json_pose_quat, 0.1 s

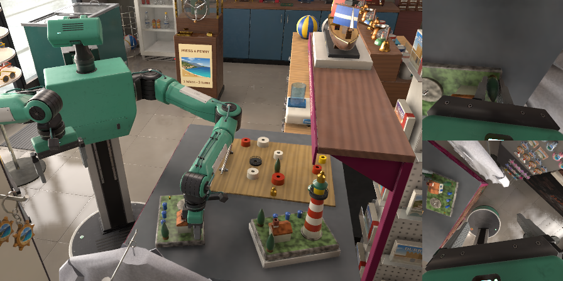R 565 -150 341, 0 1 -100, 19 -98 -1, 110. L 687 206 44, 1 0 -100, 90 -45 1, 24. Base. Camera 1501 -84 954, -78 33 -53, 41 91 -2
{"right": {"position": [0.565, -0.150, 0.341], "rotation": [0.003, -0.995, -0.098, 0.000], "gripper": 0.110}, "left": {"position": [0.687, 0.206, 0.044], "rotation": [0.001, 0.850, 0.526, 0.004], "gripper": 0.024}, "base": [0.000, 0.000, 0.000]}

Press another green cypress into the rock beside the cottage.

{"right": {"position": [0.564, -0.150, 0.341]}, "left": {"position": [0.687, 0.206, 0.046], "rotation": [0.001, 0.850, 0.527, 0.004], "gripper": 0.037}}
